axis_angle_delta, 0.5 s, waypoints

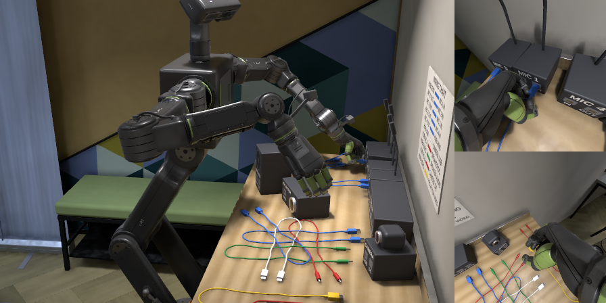R 418 -392 290, 29 46 -84, 60 -77 -22, 19, tips 15 30 125, 21 64 125, 4 64 125, -12 65 122, -27 67 109. L 539 396 33, 26 -37 -89, -67 -74 11, 4, tips 18 -34 102, 19 -63 105, 6 -43 72, -10 -40 64, -21 -39 58. Base. Camera 443 -1562 794, -20 92 -35, 98 21 0

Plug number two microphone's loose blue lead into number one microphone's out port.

right position: -0.1 -0.1 0.0; rotation: 0.79 -0.61 0.00 0.1; gripper: 2.0; thumb: 0.0 0.0 0.0; index: 0.0 0.0 0.0; middle: 0.0 0.0 0.0; ring: 0.0 0.1 0.0; little: 0.0 0.0 0.0
left position: 0.3 -0.1 0.9; rotation: 0.14 -0.08 0.99 21.6; gripper: 2.2; thumb: -0.1 1.3 0.5; index: -0.2 -1.0 0.4; middle: 0.0 0.0 0.2; ring: 0.0 0.0 0.2; little: 0.0 0.0 0.2
base: 0.0 0.0 0.0
